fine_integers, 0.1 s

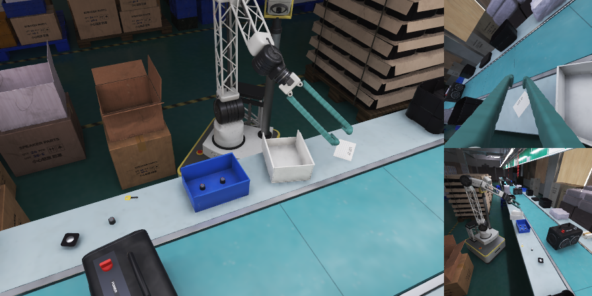R 398 604 160, 10 81 -57, 43 -55 -71, 38. Camera 1480 549 972, -69 -29 -67, -38 93 -1
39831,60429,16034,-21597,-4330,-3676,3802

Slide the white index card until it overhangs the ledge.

36704,61912,13438,-21469,-5119,-1662,2202
